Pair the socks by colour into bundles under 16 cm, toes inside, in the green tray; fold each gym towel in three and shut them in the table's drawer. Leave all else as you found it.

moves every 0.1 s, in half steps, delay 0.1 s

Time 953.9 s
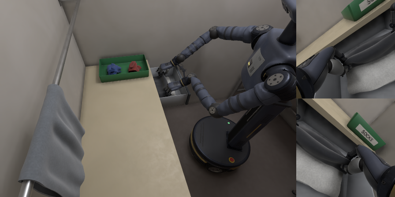C550 R531727508474597497405474482004t515534625i521553626m505553625r489544620l472588610e629643539 L541727460473596506595526518002t521465625i522446626m507449626r488452620l473451609e603686384

R519522503504498478500e448442479 L518522503504500478500e494498500
R515520502505498480500e449446473 L515520502505500480500e484494496
R511516501505500482500e457460471 L511516501503500482500e487494497
R507510502503502487500 L506512500503500487500e494496500
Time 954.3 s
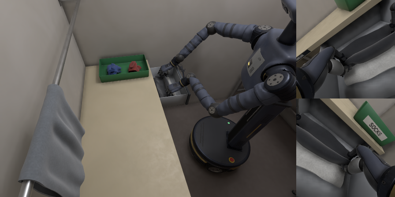C550 R536732509489599500402489481004t515534625i521553626m505553625r489544620l472588610e620633535 L545732460488599509598510519002t521465625i522447626m507449626r488452620l473451609e602685384

R505506503502500491500 L504506501
L504504499499500496500
L502502499
hold
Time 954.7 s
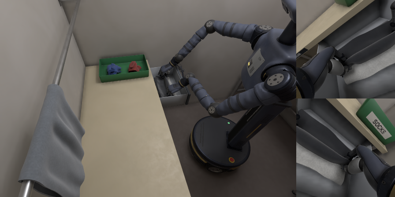C550 R537733510494600501402495481004t515534625i521553626m505553625r489544620l472588610e615628531 L546733460493599509598505519002t521466625i522447626m507450626r488453620l473451609e602685384

hold
Ri498479490 Lt499462482i498521490m498511494l500499500
R502500499t502524490i500492496m499501499r499508502l500502499 L502500499t497477491i499508496m497500498r499490503l496490502
Rt500493499i500519501m499516501r497531505l500503499 L502498501502500499500t495508500i500482501m497477501r499476504l496473503
R502498499499500498500t499471500i500535500m499535501r499547503l501503499 Lt494530500i501465500m498461501r498460501l499465500
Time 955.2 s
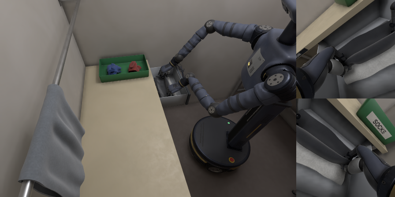C550 R537733510495600501402495481005t516535625i522555626m505555625r488549621l472588610e615628531 L547733461493599509598505519005t520465625i521444626m505446626r487447622l470445611e602685384

Rt499465500i499532499m500532500r499535500 L500498500t495535499i500470499m500467499r501469499l502473498
R500496500t500475499i499521498m500519499r500514498l500504499 Li500479498m500478497l502485497
Rt500491499i499508499m500507499r501505498 L500498500499500498500t500509499i500493499m500489497r501493499l503491497
Rt500499500i500502500 L502498499t500501500m500498500l502495498
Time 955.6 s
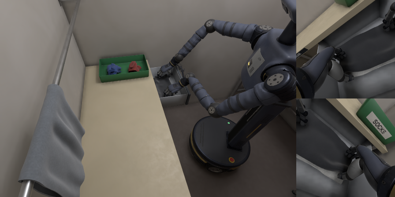C550 R537732510495600501402495481072t515503624i521590625m504589625r486588623l473591609e615627531 L547733461494599509598505519074t515498624i521410626m504408625r488411622l471411610e602685384

R502498499501500498500 L502496499m500502501
hold
R502496499 L500498500t500499500m500502500
L502498499m500501500
